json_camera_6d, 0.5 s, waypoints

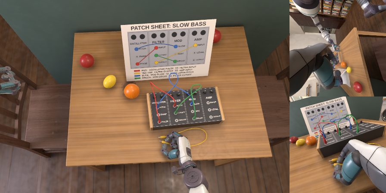R 96 215 1153, -63 -4 77, 43 -85 30, 0, tips 27 42 132, 28 68 134, 8 55 83. L -515 -75 994, 60 -23 77, -63 -73 27, 12, tips 24 -35 133, 26 -81 135, 9 -55 93. Base. Camera 1154, 0 -35 -94
{"right": {"position": [0.096, 0.215, 1.153], "rotation": [-0.646, -0.522, -0.557, 0.426, -0.852, 0.305], "gripper": 0.000, "thumb": [0.027, 0.042, 0.132], "index": [0.028, 0.068, 0.134], "middle": [0.008, 0.055, 0.083]}, "left": {"position": [-0.515, -0.075, 0.994], "rotation": [-0.498, 0.646, 0.578, -0.628, -0.728, 0.273], "gripper": 0.012, "thumb": [0.024, -0.035, 0.133], "index": [0.026, -0.081, 0.135], "middle": [0.009, -0.055, 0.093]}, "base": [0.000, 0.000, 0.000]}

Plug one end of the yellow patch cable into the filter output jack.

{"right": {"position": [0.096, 0.214, 1.150], "rotation": [-0.634, -0.526, -0.567, 0.425, -0.849, 0.313], "gripper": 0.000, "thumb": [0.027, 0.059, 0.125], "index": [0.031, 0.053, 0.126], "middle": [0.008, 0.055, 0.080]}, "left": {"position": [-0.514, -0.076, 0.995], "rotation": [-0.495, 0.653, 0.573, -0.637, -0.721, 0.273], "gripper": 0.013, "thumb": [0.024, -0.035, 0.133], "index": [0.026, -0.081, 0.135], "middle": [0.009, -0.055, 0.093]}, "base": [0.000, 0.000, 0.000]}
